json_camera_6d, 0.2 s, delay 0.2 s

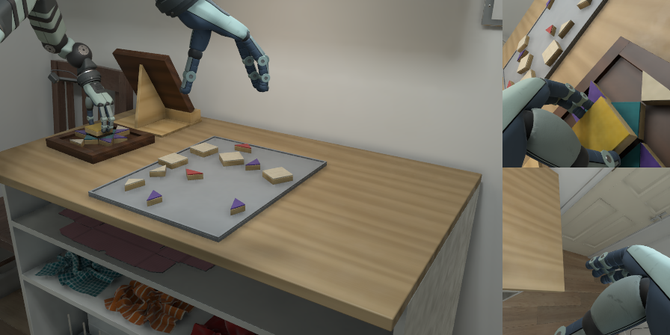R -38 -111 692, 0 92 38, 96 -11 27, 81, tips 13 -10 103, 18 89 104, 3 90 105, -11 90 102. L -424 -117 1437, -8 93 37, -78 -29 56, 50, tips 13 -9 105, 20 -71 106, 5 -71 105, -8 -35 49. Base. Camera 499, 0 -92 -38
{"right": {"position": [-0.038, -0.111, 0.692], "rotation": [-0.289, -0.365, 0.885, 0.957, -0.106, 0.269], "gripper": 0.081, "thumb": [0.013, -0.010, 0.103], "index": [0.018, 0.089, 0.104], "middle": [0.003, 0.090, 0.105], "ring": [-0.011, 0.090, 0.102]}, "left": {"position": [-0.424, -0.117, 1.437], "rotation": [-0.622, 0.241, -0.745, -0.779, -0.286, 0.558], "gripper": 0.050, "thumb": [0.013, -0.009, 0.105], "index": [0.020, -0.071, 0.106], "middle": [0.005, -0.071, 0.105], "ring": [-0.008, -0.035, 0.049]}, "base": [0.000, 0.000, 0.000]}

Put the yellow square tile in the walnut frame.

{"right": {"position": [-0.038, -0.111, 0.692], "rotation": [-0.289, -0.367, 0.884, 0.957, -0.105, 0.270], "gripper": 0.081, "thumb": [0.013, -0.010, 0.103], "index": [0.018, 0.089, 0.104], "middle": [0.003, 0.090, 0.105], "ring": [-0.011, 0.090, 0.102]}, "left": {"position": [-0.419, -0.111, 1.440], "rotation": [-0.619, 0.210, -0.757, -0.776, -0.314, 0.548], "gripper": 0.035, "thumb": [0.013, -0.016, 0.104], "index": [0.020, -0.068, 0.105], "middle": [0.005, -0.067, 0.104], "ring": [-0.008, -0.034, 0.049]}, "base": [0.000, 0.000, 0.000]}
